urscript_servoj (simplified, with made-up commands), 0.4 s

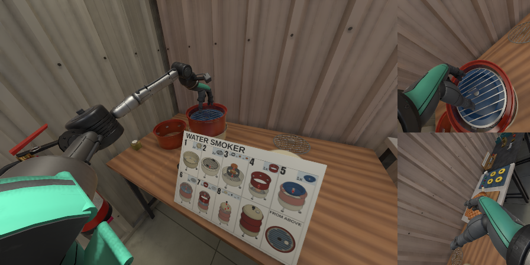R joints 19 55 43 135 -127 82 -66, 469 -398 480, 86 48 -16, 46 -87 -18, 96, tips 15 -12 123, 21 106 124, 4 106 125, -13 107 122, -28 104 102. L joints 95 59 -69 73 74 -64 10, 670 404 261, 7 2 -100, -100 5 -7, 73, tips 15 -2 127, 23 -93 128, 5 -88 129, -12 -50 107, -21 -40 87. Torso joints 201. Base. Head 35 26. Camera 155 53 526, 65 52 -56, 57 -82 -10
right: servoj([0.3278, 0.9619, 0.7481, 2.3476, -2.2167, 1.4327, -1.1590])
right: rq_move(0)
right: set_thumb([0.015, -0.012, 0.123])
right: set_index([0.021, 0.106, 0.124])
right: set_middle([0.004, 0.106, 0.125])
right: set_ring([-0.013, 0.107, 0.122])
right: set_little([-0.028, 0.104, 0.102])
left: servoj([1.6594, 1.0285, -1.2092, 1.2662, 1.2936, -1.1254, 0.1709])
left: rq_move(60)
left: set_thumb([0.015, -0.002, 0.127])
left: set_index([0.023, -0.093, 0.128])
left: set_middle([0.005, -0.088, 0.129])
left: set_ring([-0.012, -0.050, 0.107])
left: set_little([-0.021, -0.040, 0.087])
set_torso([0.201])
set_base([0.000, 0.000, 0.0000])
set_head([0.6159, 0.4500])

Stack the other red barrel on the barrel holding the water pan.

left: rq_move(0)
left: set_thumb([0.016, 0.013, 0.123])
left: set_index([0.021, -0.106, 0.125])
left: set_middle([0.004, -0.107, 0.126])
left: set_ring([-0.013, -0.106, 0.121])
left: set_little([-0.028, -0.102, 0.104])
set_base([0.000, 0.000, -0.0001])
